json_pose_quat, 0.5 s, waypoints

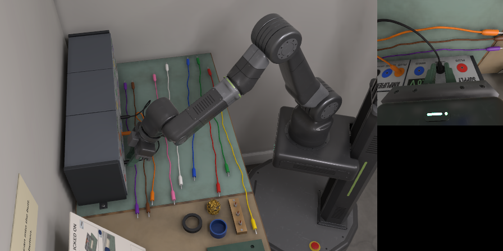R 618 367 57, 46 19 -87, -38 92 0, 21. Base. Camera 263 1071 1130, 15 -63 -77, -97 -22 -1
{"arm": {"position": [0.618, 0.367, 0.057], "rotation": [0.251, -0.189, 0.948, 0.048], "gripper": 0.021}, "base": [0.000, 0.000, 0.000]}

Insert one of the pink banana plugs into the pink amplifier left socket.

{"arm": {"position": [0.563, 0.368, 0.100], "rotation": [0.241, -0.357, 0.897, 0.096]}}
